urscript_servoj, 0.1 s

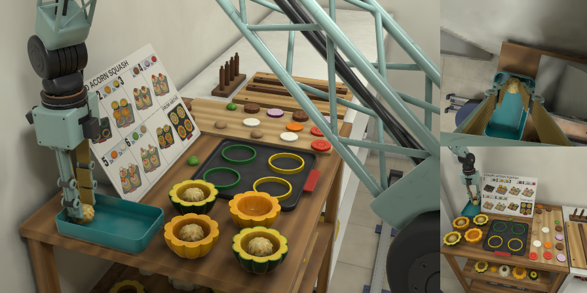R joints 51 50 99 0 31 -30, 537 -633 57, 0 0 -100, -35 -94 0, 40. Torso joints 228. Base. Camera 299 347 713, -6 -88 -48, -100 7 0
servoj([0.8946, 0.8813, 1.7198, -0.0030, 0.5395, -0.5299])
rq_move(197)
set_torso([0.228])
set_base([0.000, 0.000, 0.0000])

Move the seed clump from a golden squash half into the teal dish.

rq_move(184)
